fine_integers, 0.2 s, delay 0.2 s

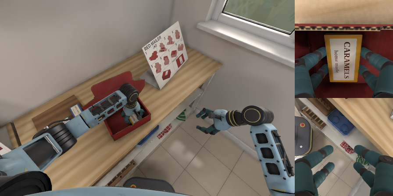R 418 -221 127, 24 50 -83, 96 0 28, 36, tips 19 -26 131, 19 26 131, -19 27 131, -19 -27 131. L 466 123 24, -1 0 -100, -62 78 0, 52, tips 19 33 130, 19 -35 131, -19 -35 131, -19 34 131. Base. Head 6 54. Camera 126 7 690, 58 6 -81, 10 -99 0
41797,-22087,12746,-19458,-20889,-8257,3588,1872,-2609,13100,1857,2599,13099,-1857,2658,13145,-1857,-2653,13137,46637,12329,2446,10305,-29628,-31,5200,1857,3320,13031,1857,-3500,13102,-1857,-3451,13104,-1857,3372,13077,0,0,0,1019,9405

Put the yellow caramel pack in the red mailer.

41825,-22110,12730,-19456,-20893,-8254,3632,1872,-2571,13079,1857,2600,13073,-1857,2647,13152,-1857,-2642,13143,46637,12279,1772,10350,-29673,-36,3666,1857,1890,12730,1857,-1002,12503,-1857,-1049,12505,-1857,976,12477,3,5,-3,1017,9403
